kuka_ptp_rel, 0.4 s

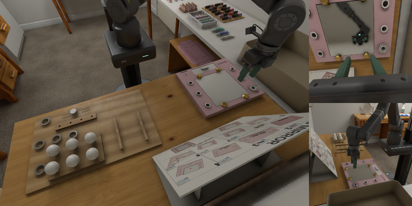R joints -40 55 60 0 65 39, 586 355 133, 0 0 -100, -2 100 0, 48. Torso joints 464. Base. Camera 858 -136 553, -56 19 -81, 36 93 -3

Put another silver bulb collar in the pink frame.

PTP_REL {A1 7.99, A2 -6.94, A3 14.20, A4 -0.39, A5 -7.09, A6 -7.29}
